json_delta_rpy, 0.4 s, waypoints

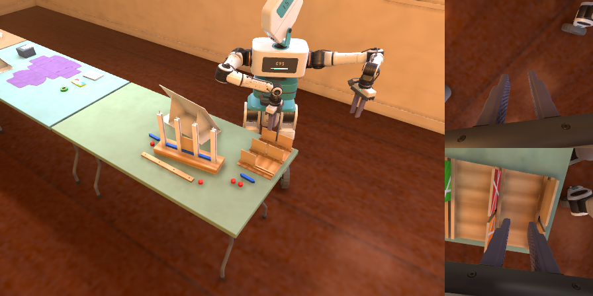R 358 -28 188, 0 -1 -100, -88 48 -1, 30. L 430 400 363, 0 0 -100, -92 -39 0, 32. Base. Camera 1855 -226 1334, -75 -5 -66, -7 100 1

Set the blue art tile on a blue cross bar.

{"right": {"position": {"x": -20.7, "y": 95.2, "z": -43.9}, "rotation": {"roll": 0.3, "pitch": -0.3, "yaw": -1.5}}, "left": {"position": {"x": -0.1, "y": 0.1, "z": 0.0}, "rotation": {"roll": -0.1, "pitch": 0.0, "yaw": 0.0}}, "base": {"forward": -0.2, "left": 0.0, "turn_left": 0.0}}
